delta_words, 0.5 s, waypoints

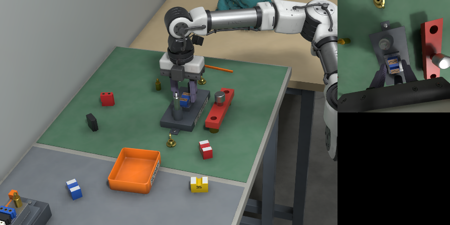R -27 879 1261, 0 100 -1, 94 -1 -34, 40. Base. Camera 932, -5 59 80, 100 8 0

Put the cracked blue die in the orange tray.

R down 4 tipaway 0 close 40
